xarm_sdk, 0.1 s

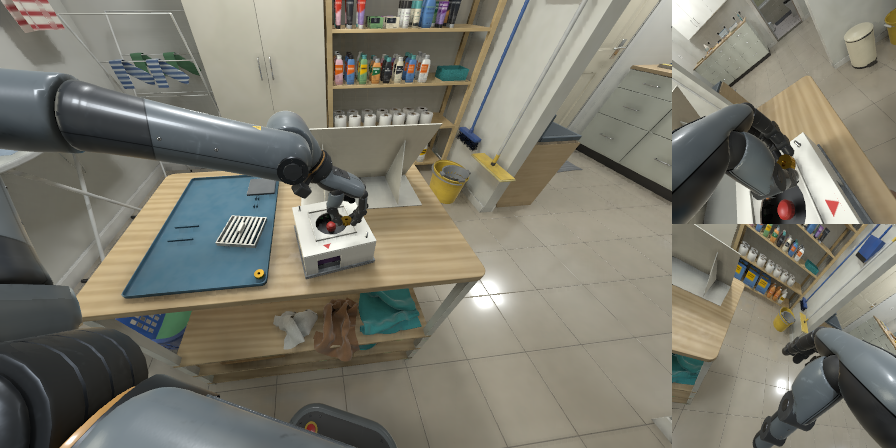R 380 -419 372, 1 0 -100, 100 0 1, 96, tips 17 -13 122, 29 106 123, 6 107 125, -18 107 121. L 494 89 153, -1 0 -100, -49 87 0, 15, tips 17 -29 123, 25 -60 124, 6 -61 125, -14 -43 56. Base. Head 15 45. Camera 129 20 512, 68 18 -71, 25 -97 0
right.set_servo_cartesian([380.4, -418.6, 372.1, 179.5, 0.0, 90.3])
right.set_gripper_position(850)
right.move_thumb(16.9, -12.7, 121.9)
right.move_index(29.1, 106.0, 123.5)
right.move_middle(5.6, 107.0, 124.6)
right.move_ring(-18.0, 106.8, 121.1)
left.set_servo_cartesian([493.6, 88.6, 152.9, 179.7, -0.4, -150.6])
left.set_gripper_position(136)
left.move_thumb(16.8, -28.7, 123.4)
left.move_index(24.7, -60.2, 124.4)
left.move_middle(5.6, -61.1, 124.6)
left.move_ring(-13.6, -43.2, 56.1)
base.move(0.0, 0.0, 0.0)
head.move(14.6, 45.2)

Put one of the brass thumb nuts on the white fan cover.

right.set_servo_cartesian([380.3, -418.5, 372.0, 179.5, 0.0, 90.3])
right.move_thumb(16.8, -12.7, 121.9)
right.move_index(29.1, 105.9, 123.5)
left.set_servo_cartesian([509.0, 52.3, 150.4, 180.3, -0.3, -149.0])
left.set_gripper_position(6)
left.move_thumb(18.0, -48.4, 117.4)
left.move_index(23.7, -51.9, 121.5)
left.move_middle(5.6, -49.7, 119.5)
left.move_ring(-13.4, -42.6, 56.4)
